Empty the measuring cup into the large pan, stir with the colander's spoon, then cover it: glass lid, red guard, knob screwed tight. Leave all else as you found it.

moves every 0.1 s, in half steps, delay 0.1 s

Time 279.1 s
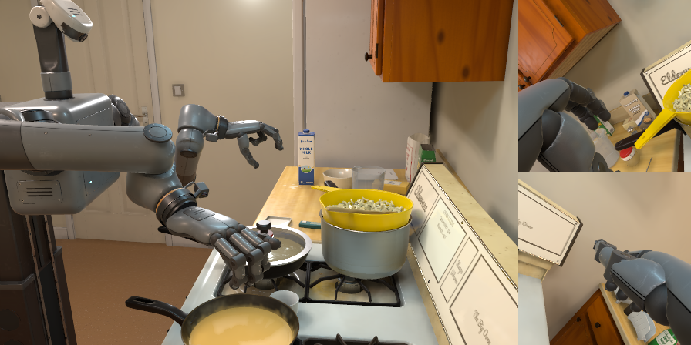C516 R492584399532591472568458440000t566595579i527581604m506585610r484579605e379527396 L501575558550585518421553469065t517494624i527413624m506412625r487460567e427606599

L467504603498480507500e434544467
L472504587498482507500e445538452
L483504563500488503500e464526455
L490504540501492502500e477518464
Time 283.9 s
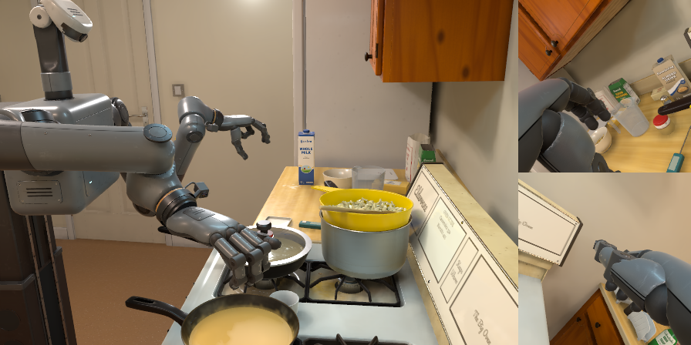C516 R492584399531591472568458440000t566595579i527581604m506585610r484579605e379527396 L494575583542588523424548456065t517494624i527413624m506412625r487460567e411617590

hold
hold
hold
hold
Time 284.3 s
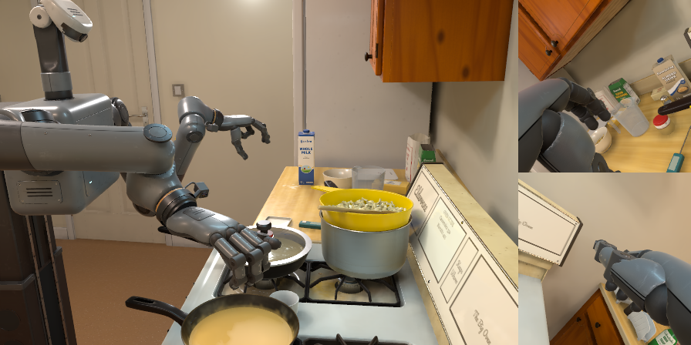C516 R492584399531591472568458440000t566595579i527581604m506585610r484579605e379527396 L494575583542588523424548456065t517494624i527413624m506412625r487460567e411617590

hold
hold
hold
hold
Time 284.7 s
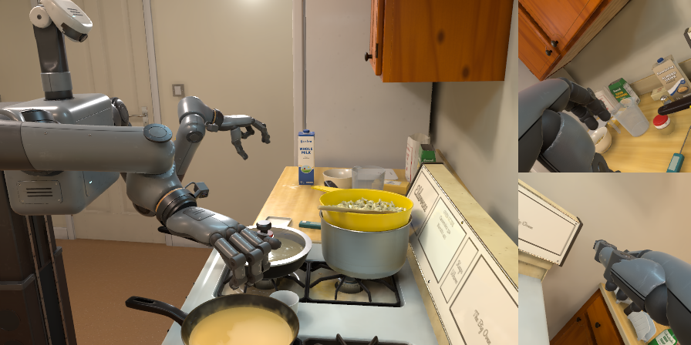C516 R492584399531591472568458440000t566595579i527581604m506585610r484579605e379527396 L494575583542588523424548456065t517494624i527413624m506412625r487460567e411617590

hold
hold
hold
hold
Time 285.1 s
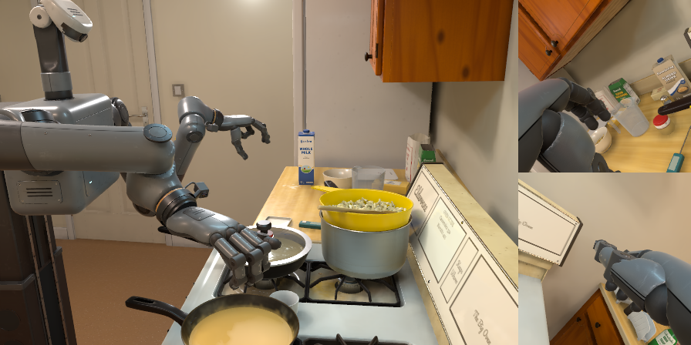C516 R492584399531591472568458440000t566595579i527581604m506585610r484579605e379527396 L494575583542588523424548456065t517494624i527413624m506412625r487460567e411617590

hold
hold
hold
hold
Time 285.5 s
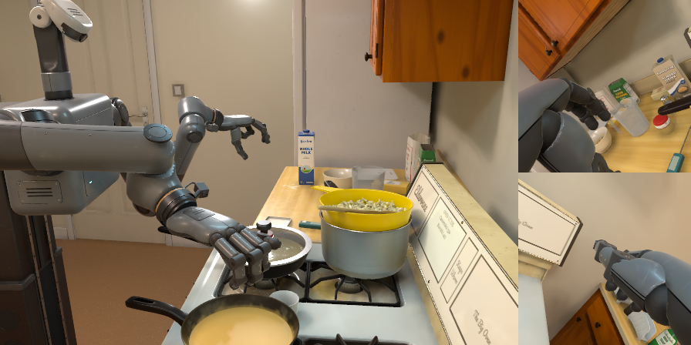C516 R492584399531591472568458440000t566595579i527581604m506585610r484579605e379527396 L494575583542588523424548456065t517494624i527413624m506412625r487460567e411617590

hold
hold
hold
hold
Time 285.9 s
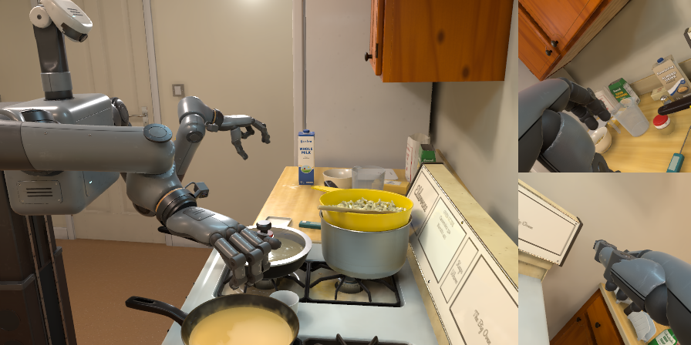C516 R492584399531591472568458440000t566595579i527581604m506585610r484579605e379527396 L494575583542588523424548456065t517494624i527413624m506412625r487460567e411617590

hold
hold
hold
hold
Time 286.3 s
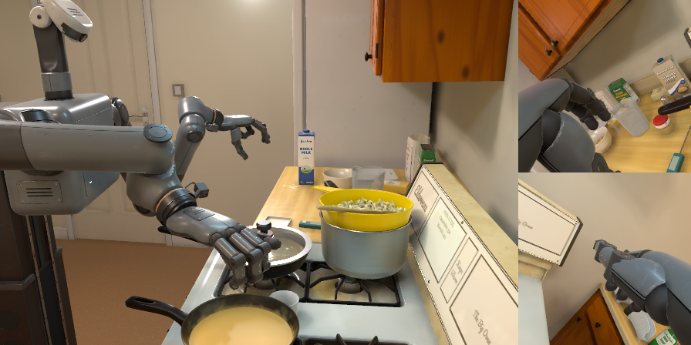C516 R492584399531591472568458440000t566595579i527581604m506585610r484579605e379527396 L494575583542588523424548456065t517494624i527413624m506412625r487460567e411617590

hold
hold
hold
hold
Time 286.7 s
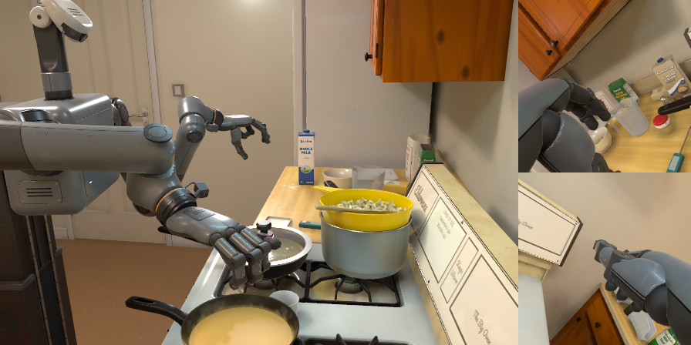C516 R492584399531591472568458440000t566595579i527581604m506585610r484579605e379527396 L494575583542588523424548456065t517494624i527413624m506412625r487460567e411617590

hold
hold
hold
hold
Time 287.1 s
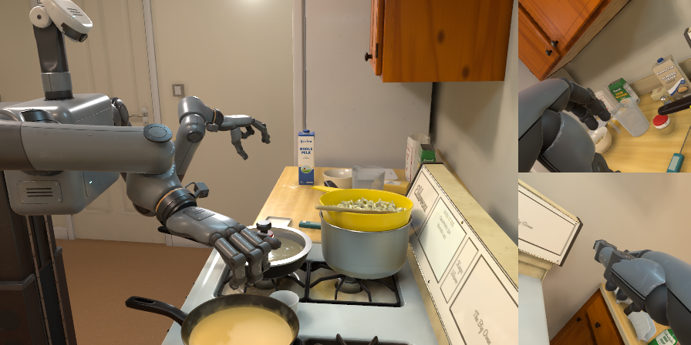C516 R492584399531591472568458440000t566595579i527581604m506585610r484579605e379527396 L494575583542588523424548456065t517494624i527413624m506412625r487460567e411617590

hold
hold
hold
hold
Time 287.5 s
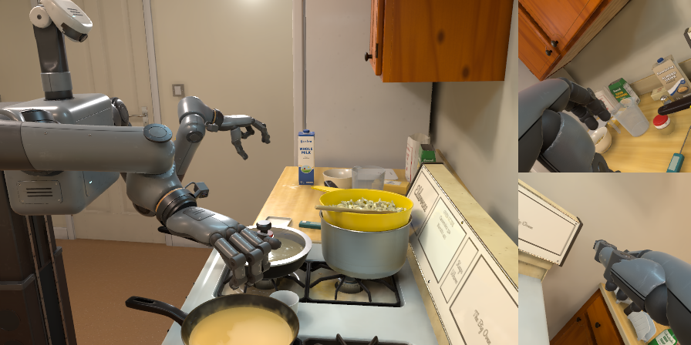C516 R492584399531591472568458440000t566595579i527581604m506585610r484579605e379527396 L494575583542588523424548456065t517494624i527413624m506412625r487460567e411617590

hold
hold
hold
hold
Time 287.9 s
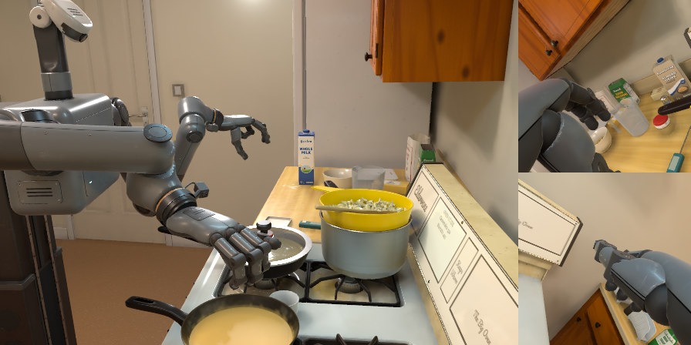C516 R492584399531591472568458440000t566595579i527581604m506585610r484579605e379527396 L494575583542588523424548456065t517494624i527413624m506412625r487460567e411617590

hold
hold
hold
hold
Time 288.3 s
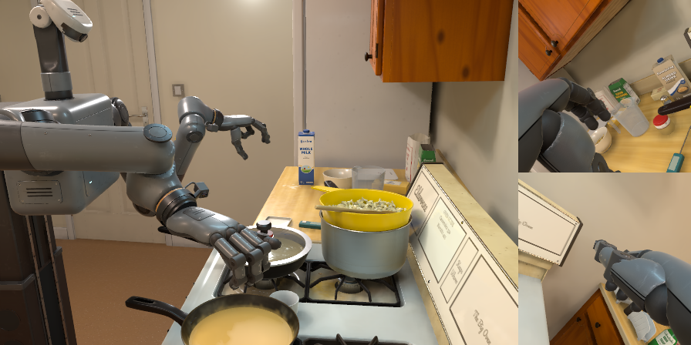C516 R492584399531591472568458440000t566595579i527581604m506585610r484579605e379527396 L494575583542588523424548456065t517494624i527413624m506412625r487460567e411617590

hold
hold
hold
hold
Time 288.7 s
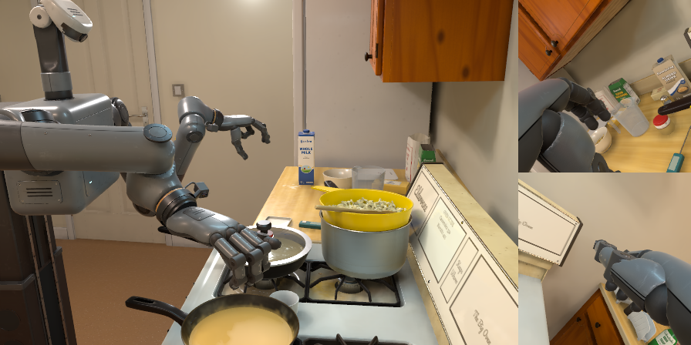C516 R492584399531591472568458440000t566595579i527581604m506585610r484579605e379527396 L494575583542588523424548456065t517494624i527413624m506412625r487460567e411617590

hold
hold
hold
hold
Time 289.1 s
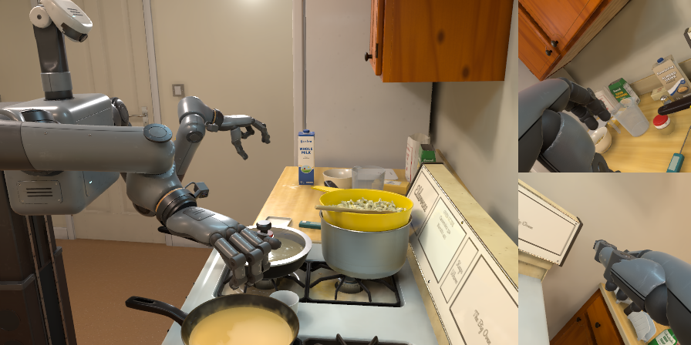C516 R492584399531591472568458440000t566595579i527581604m506585610r484579605e379527396 L494575583542588523424548456065t517494624i527413624m506412625r487460567e411617590

hold
hold
hold
hold
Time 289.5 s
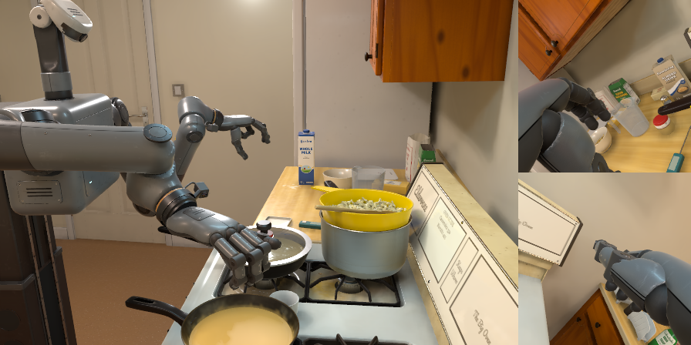C516 R492584399531591472568458440000t566595579i527581604m506585610r484579605e379527396 L494575583542588523424548456065t517494624i527413624m506412625r487460567e411617590

hold
hold
hold
hold
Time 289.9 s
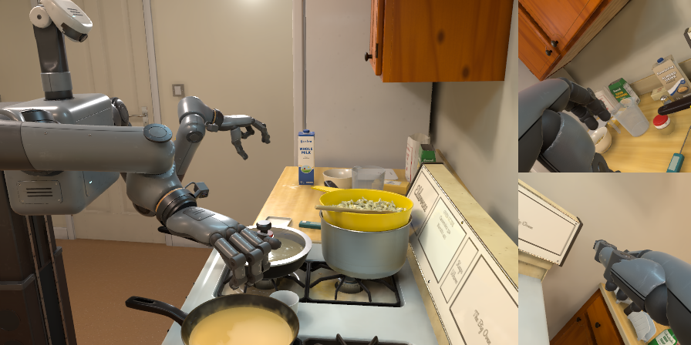C516 R492584399531591472568458440000t566595579i527581604m506585610r484579605e379527396 L494575583542588523424548456065t517494624i527413624m506412625r487460567e411617590

hold
hold
hold
hold
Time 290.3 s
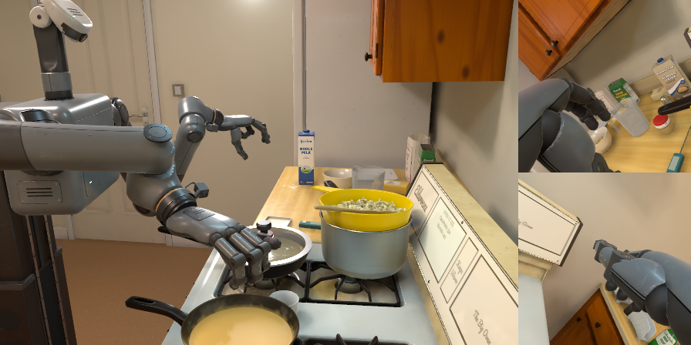C516 R492584399531591472568458440000t566595579i527581604m506585610r484579605e379527396 L494575583542588523424548456065t517494624i527413624m506412625r487460567e411617590

hold
hold
hold
hold
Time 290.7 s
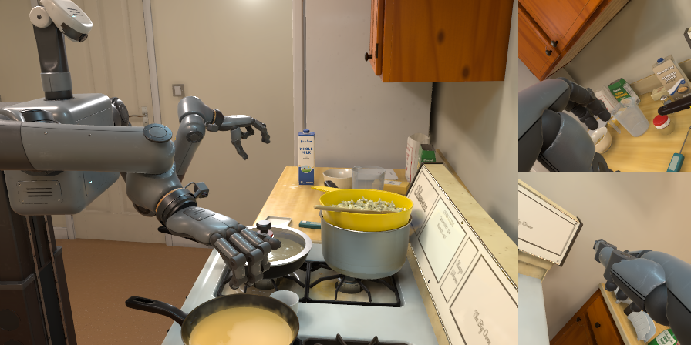C516 R492584399531591472568458440000t566595579i527581604m506585610r484579605e379527396 L494575583542588523424548456065t517494624i527413624m506412625r487460567e411617590

hold
hold
hold
hold
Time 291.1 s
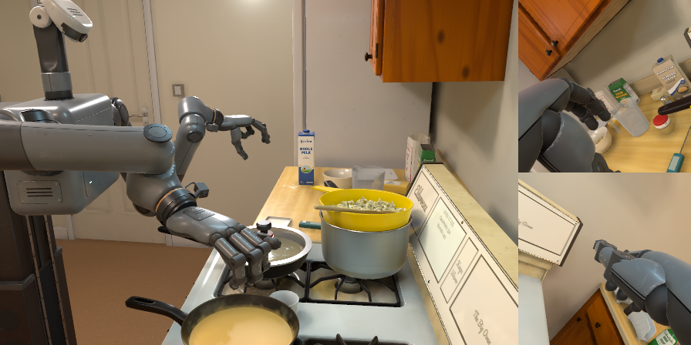C516 R492584399531591472568458440000t566595579i527581604m506585610r484579605e379527396 L494575583542588523424548456065t517494624i527413624m506412625r487460567e411617590

hold
hold
hold
hold
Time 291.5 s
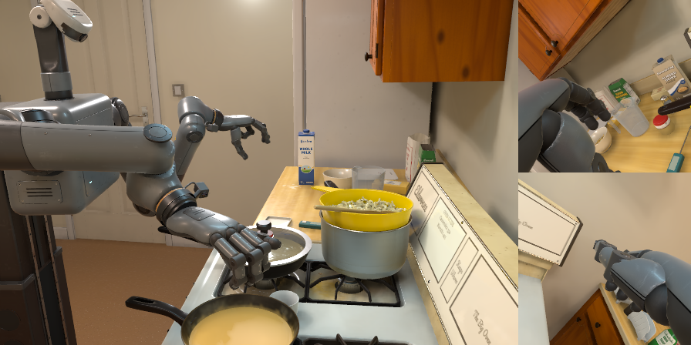C516 R492584399531591472568458440000t566595579i527581604m506585610r484579605e379527396 L494575583542588523424548456065t517494624i527413624m506412625r487460567e411617590

hold
hold
hold
hold
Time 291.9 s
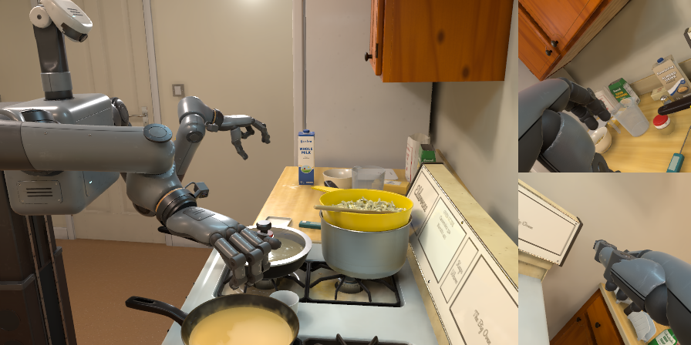C516 R492584399531591472568458440000t566595579i527581604m506585610r484579605e379527396 L494575583542588523424548456065t517494624i527413624m506412625r487460567e411617590

hold
hold
hold
hold
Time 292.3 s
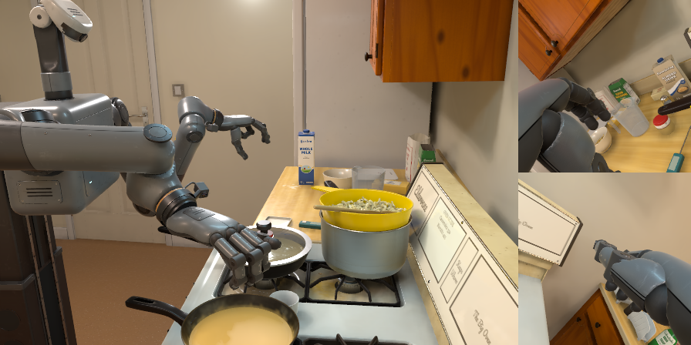C516 R492584399531591472568458440000t566595579i527581604m506585610r484579605e379527396 L494575583542588523424548456065t517494624i527413624m506412625r487460567e411617590

hold
hold
hold
hold
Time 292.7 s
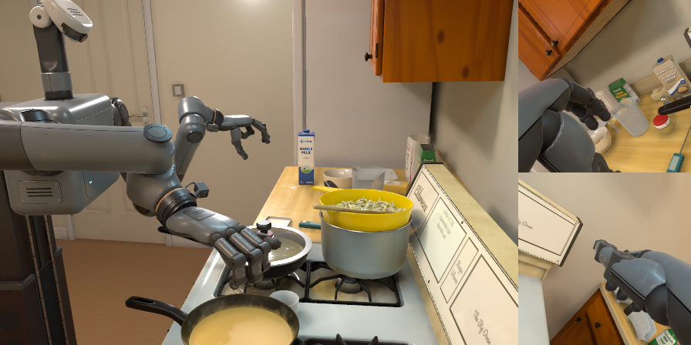C516 R492584399532591472568458440000t566595579i527581604m506585610r484579605e379527396 L494575583542588523424548456065t517494624i527413624m506412625r487460567e411617590

hold
hold
hold
hold
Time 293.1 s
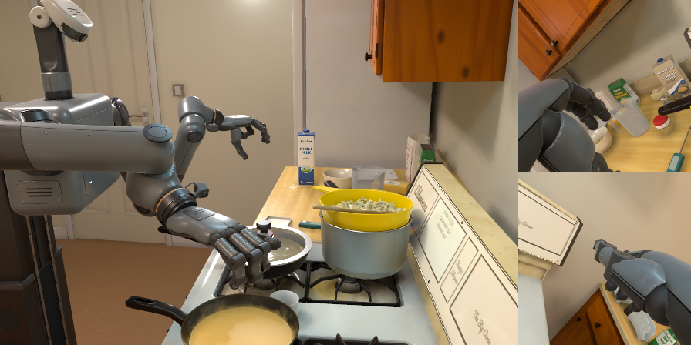C516 R492584399531591472568458440000t566595579i527581604m506585610r484579605e379527396 L494575583542588523424548456065t517494624i527413624m506412625r487460567e411617590

hold
hold
hold
hold
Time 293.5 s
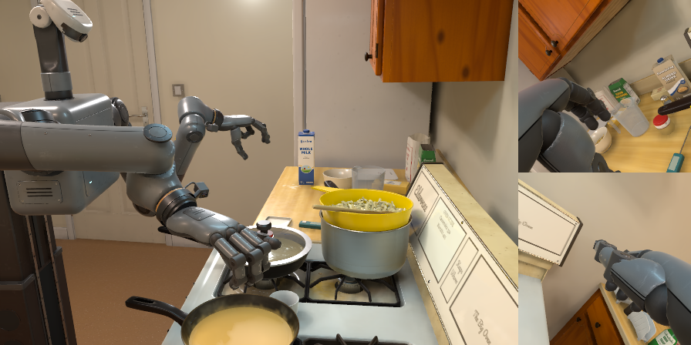C516 R492584399531591472568458440000t566595579i527581604m506585610r484579605e379527396 L494575583542588523424548456065t517494624i527413624m506412625r487460567e411617590

hold
R506498513
R515494529
R527490553497502500500
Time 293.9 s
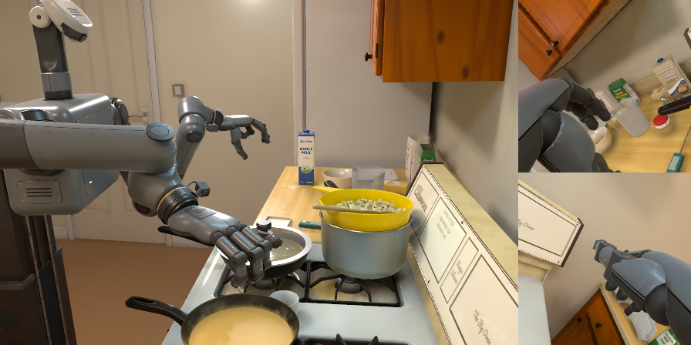C516 R493584401532591473568458440000t566595579i527581604m506585610r484579605e380526396 L494575582542588523424548456065t517494624i527413624m506412625r487460567e411617590

R537488574497504500500
R549484593497504500500
R555482606497504500500
R556482610497502500500e628454550
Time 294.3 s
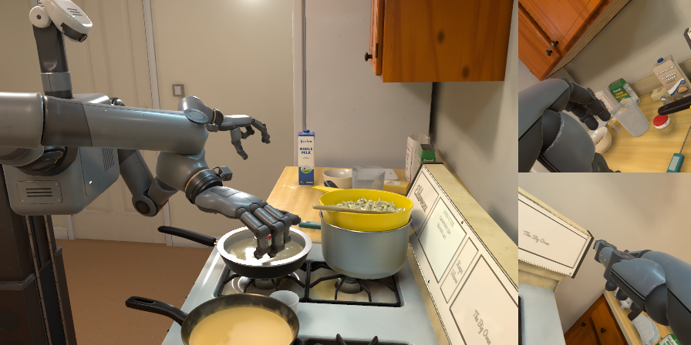C516 R502580418531590470566457439000t566595579i527581604m506585610r484579605e398520398 L494575582542588523424548456065t517494624i527413624m506412625r487460567e411617590

R556482610497502500500
R555482609497504500500
R553490607497504500500
R554496604497502500500
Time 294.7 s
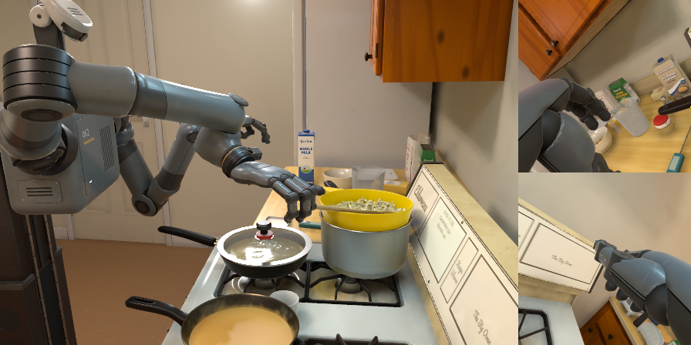C516 R515577443530590468564456437000t566595579i527581604m506585610r484579605e426512411 L494576583542588523424548456065t517494624i527413624m506412625r487460567e410616590

R552500603497502500500
R551502601496502498500e576504593
R551504601e565508597
R551504601499502498500
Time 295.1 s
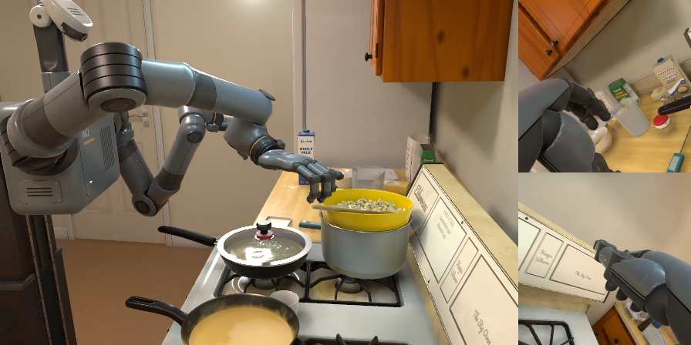C516 R527577465530589465563454437000t566595579i527581604m506585610r484579605e445512430 L494576582542588523424548456065t517494624i527413624m506412625r487460567e410616590

R548504598499502498500
R545504588499502498500
R537504574499502498500
R526504551499500498500
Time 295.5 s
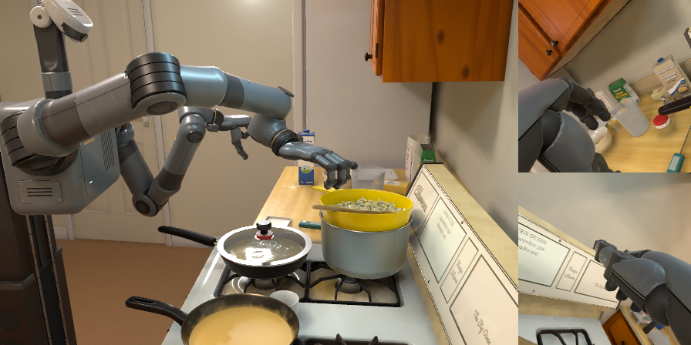C516 R537578486529588463561454436000t566595579i527581604m506585610r484579605e456516451 L494576583542588523424548456065t517494624i527413624m506412625r487460567e411616590

R518500532
R507498515
hold
R500500497499500498500
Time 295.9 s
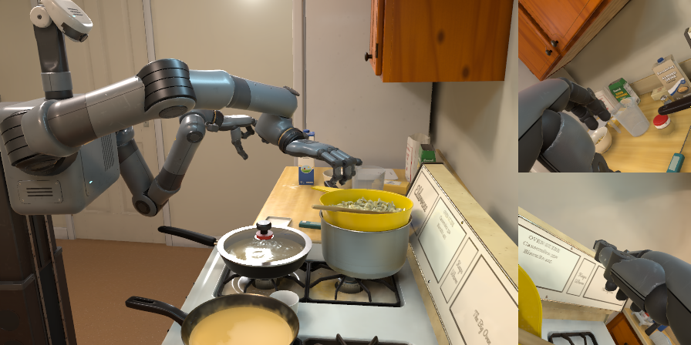C516 R540578493529588463561453436000t566595579i527581604m506585610r484579605e459519460 L494576583542588523424548456065t517494624i527413624m506412625r487460567e410616590

hold
hold
hold
hold
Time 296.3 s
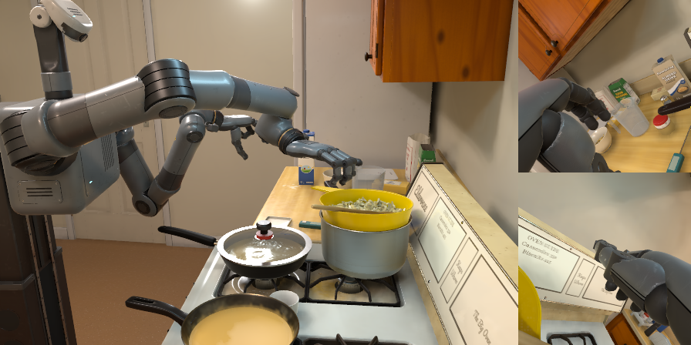C516 R541578492529588462561452436000t566595579i527581604m506585610r484579605e459519460 L494576583542588523424548456065t517494624i527413624m506412625r487460567e410616590

hold
hold
hold
hold
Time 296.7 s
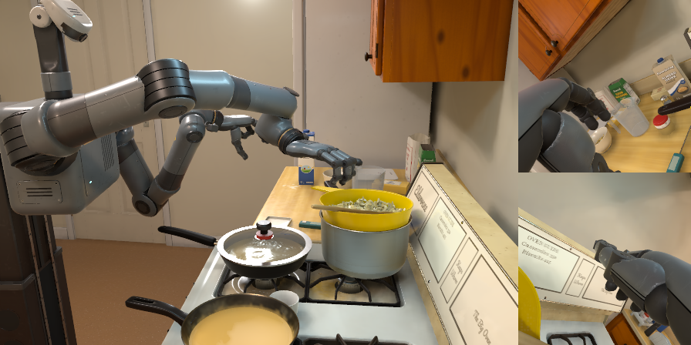C516 R541578492529588462561452436000t566595579i527581604m506585610r484579605e459519460 L494575583542588523424548456065t517494624i527413624m506412625r487460567e410616590

hold
hold
hold
hold
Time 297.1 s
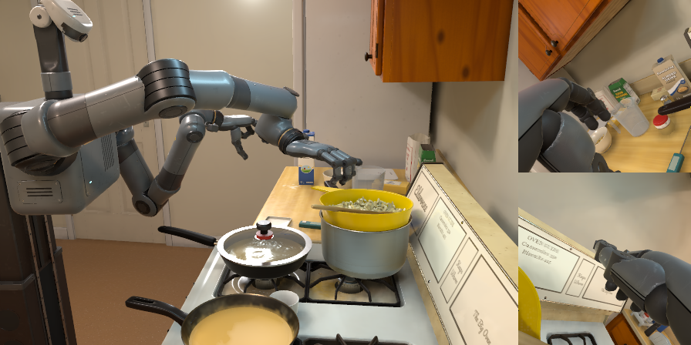C516 R541578492529588462561452436000t566595579i527581604m506585610r484579605e459519460 L494576583542588523424548456065t517494624i527413624m506412625r487460567e410616590

hold
hold
hold
hold
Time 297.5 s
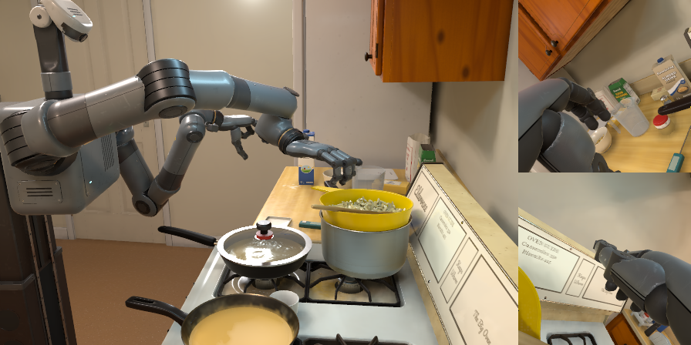C516 R541578492529588462561452436000t566595579i527581604m506585610r484579605e459519460 L494576583542588523424548456065t517494624i527413624m506412625r487460567e410616590

R500506500
R502516499
R503530497502498499500
R503542497502496499500
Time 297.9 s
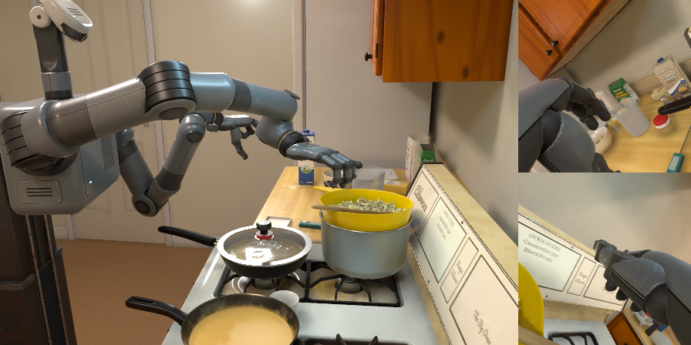C516 R541581492529588462561452436000t566595579i527581604m506585610r484579605e459520460 L494575583542588523424548456065t517494624i527413624m506412625r487460567e410616590

R502552499500496500500
R500554500502496499500
R495550504
R491542508500498500500
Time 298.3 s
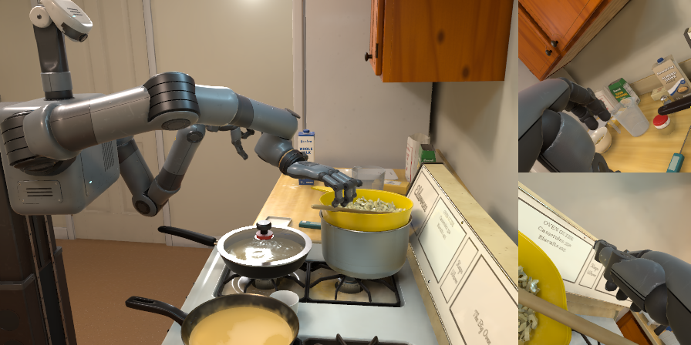C516 R541592492531588464562452438000t566595579i527581604m506585610r484579605e461525460 L494576583542588523424548456065t517494624i527413624m506412625r487460567e410616590

R486536512
R483530514
R483522514
R485518513
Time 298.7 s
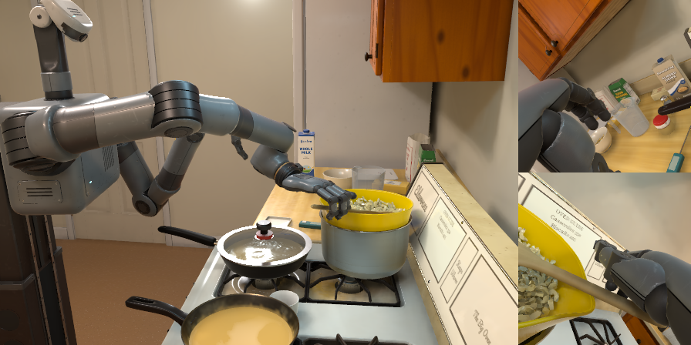C516 R538600495531588464563452438000t566595579i527581604m506585610r484579605e462529462 L494576583542588523424548456065t517494624i527413624m506412625r487460567e410616590

R488514510
R492510507
hold
hold
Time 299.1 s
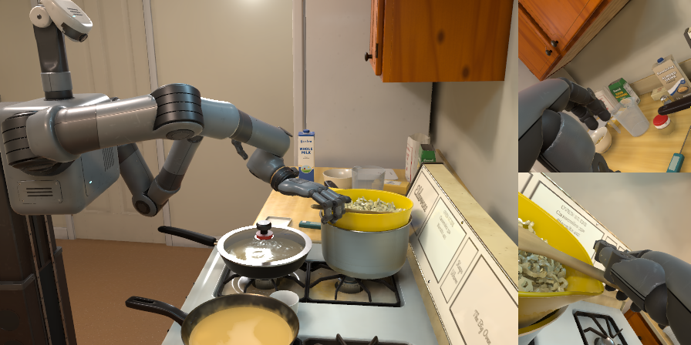C516 R536603497531588464563452438000t566595579i527581604m506585610r484579605e462531464 L494576583542588523424548456065t517494624i527413624m506412625r487460567e410616590

hold
hold
hold
hold
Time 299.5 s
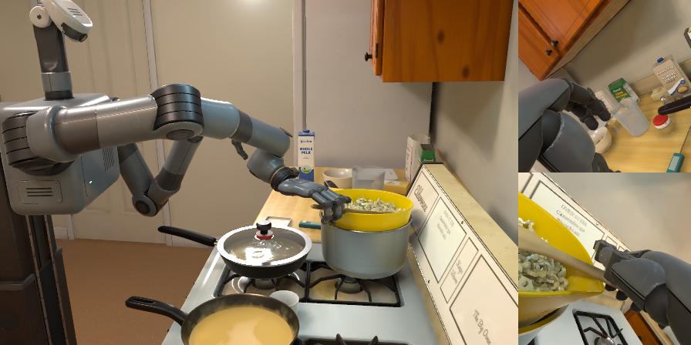C516 R536602497531588464563452438000t566595579i527581604m506585610r484579605e462531464 L494575583542588523424548456065t517494624i527413624m506412625r487460567e410616590

Ri499487493m500485493r501486493
hold
Ri499487493m500486492r501487492
Ri499490491m500489490r501490491
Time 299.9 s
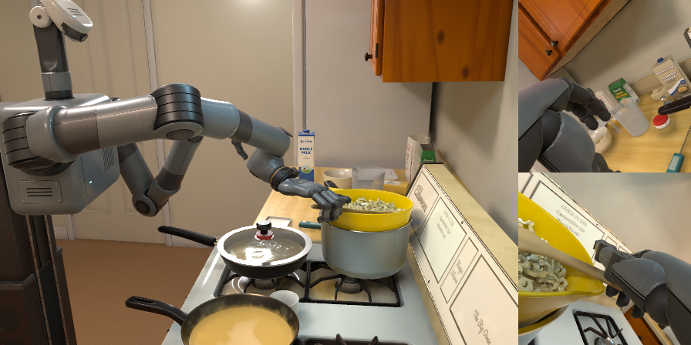C516 R536602497531588464563452438000t566595579i526569598m506571604r485566599e462531464 L494576583542588523424548456065t517494624i527413624m506412625r487460567e410616590

Ri499491491m500490490r501491490
Ri500492490m500491489r501492490
Ri500494490m500493489r500493489
Ri500494490m500493489r500494489
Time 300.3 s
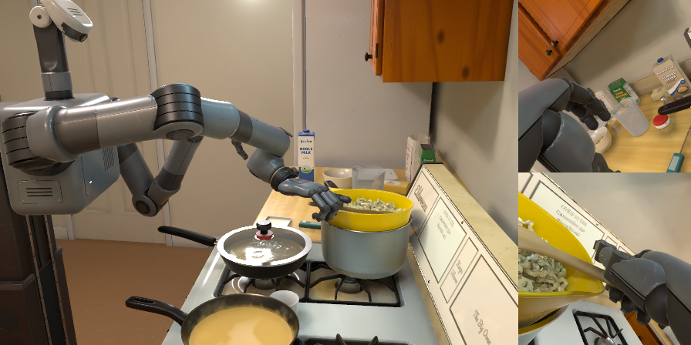C516 R536602497531588464563452438000t566595579i526558587m506559591r486556587e462531464 L494576583542588523424548456065t517494624i527413624m506412625r487460567e410616590

Ri500494490m500493488r500494489
Ri500494489m500493488r500494488
Ri500497495m500494488r500495488
Ri500500499m500501500r500501500
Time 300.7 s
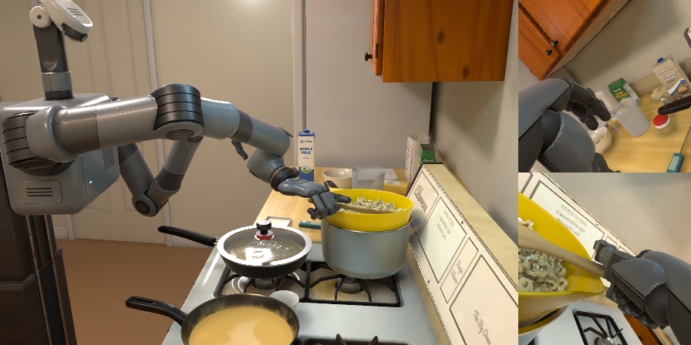C516 R536602497531588464563452438000t566595579i525551574m506551576r486548572e462531464 L494576583542588523424548456065t517494624i527413624m506412625r487460567e410616590

Rt498501500i500500499m500500499r500501500
Rt496502499i500500499m500500499r500500499
Rt495503499m500500499r500500499
Rt494503499i500500499m500500499r500500499
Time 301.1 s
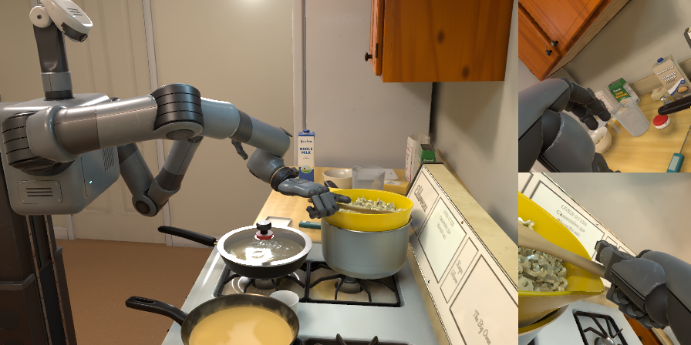C516 R536602497531588464563452438000t564596579i525551573m506550573r486548569e462531464 L494576583542588523424548456065t517494624i527413624m506412625r487460567e410616590

Rt495502499i500500498m500500498r500500498
hold
Rt498501500i500500498m500500497
Rt498501500i500500498r500500498
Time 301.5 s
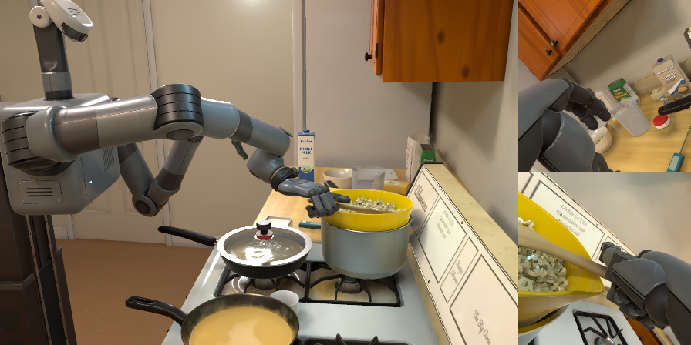C516 R536602497531588464563452438000t558599578i525550571m506550571r486548567e462531464 L494576583542588523424548456065t517494624i527413624m506412625r487460567e410616590

Ri500500498m500500498
Ri500500498m500500498r500500498
Ri500500498m500500497r500500498
Ri500500498r500500498
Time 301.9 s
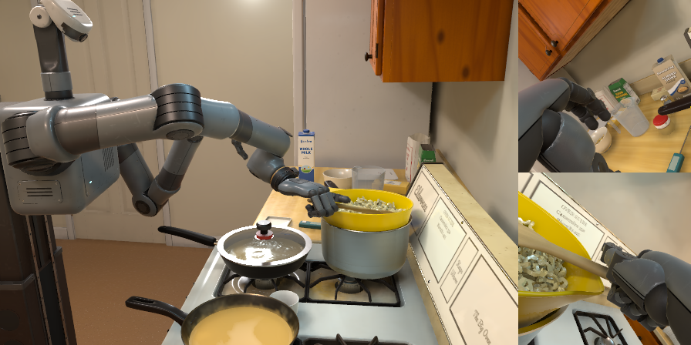C516 R536602497531588464563452438000t557600578i525550569m506550569r486548565e462531464 L494576583542588523424548456065t517494624i527413624m506412625r487460567e410616590

Ri500500498m500500497r500500498
Ri500500497r500500498
Rm500500497r500500498
Rr500500498
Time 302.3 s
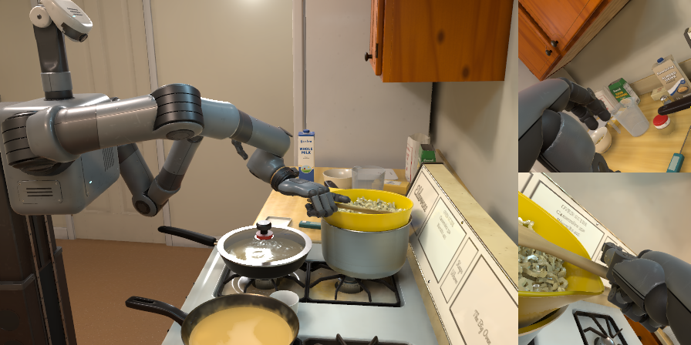C516 R536602497531588464563452438000t557600578i525550567m506550566r486548563e462531464 L494576583542588523424548456065t517494624i527413624m506412625r487460567e410616590

Ri500500497m500500497r500500498
Rr500500498
Rm500500497r500500498
Rm500500499r500500499
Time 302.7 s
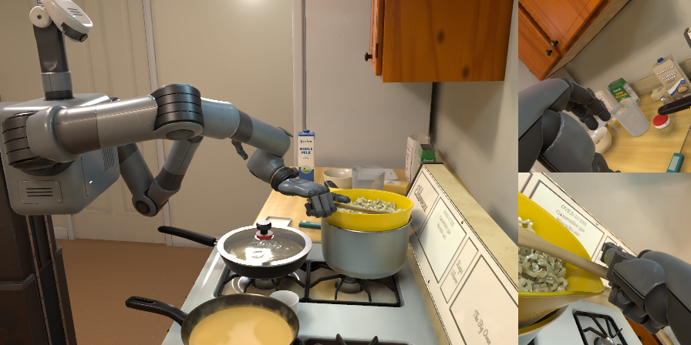C516 R536602497531588464563452438000t557600578i525549565m506549564r486547561e462531464 L494576583542588523424548456065t517494624i527413624m506412625r487460567e410616590

Ri500500497m500501497r500500497
Rm500501497
hold
Ri500500497m500501497r500501497
